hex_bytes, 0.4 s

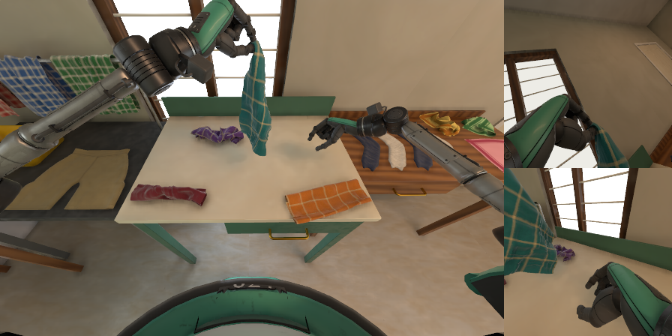R 223 400 449, -63 76 -17, -34 -7 94, 21, tips 15 22 124, 16 72 126, 6 44 74, -10 40 66, -21 39 60. L -3 107 435, 62 50 60, -27 86 -44, 0, tips 16 -40 123, 16 -55 124, 7 -45 63, -10 -43 56, -22 -42 51. Base. Head 0 48. Camera 1394, 0 77 64, 100 0 0

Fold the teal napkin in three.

8937B68006F9AF1919C2A8008008007F981A8008008008008008008008008008007D38047D198AA51981FFF800800800800800800800800800800800800800800800800800800800800
